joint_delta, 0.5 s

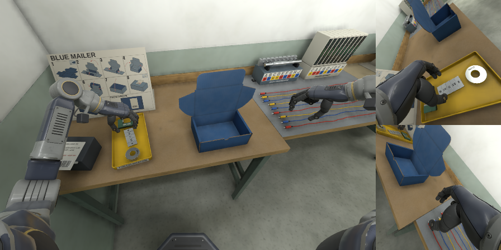R joints 63 72 -46 59 89 -93 -58, 538 -435 1003, 9 10 -99, 68 72 14, 57, tips 15 11 124, 24 83 125, 7 83 125, -10 40 66, -22 39 60. L joints 47 56 -45 77 73 -96 -53, 530 257 923, 0 0 -100, -41 91 0, 51, tips 15 -14 124, 24 -80 125, 6 -80 125, -10 -41 66, -22 -39 60. Torso joints 546. Base. Head 0 48. Camera 113 0 1405, 67 0 -75, 0 -100 0

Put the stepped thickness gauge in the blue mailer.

R500500500500500500500500t500500500i500500500m500500500r500500500l500500500 L499498499496496504494501t500500500i500500500m500500500r500500500l500500500 B500500500 E500499
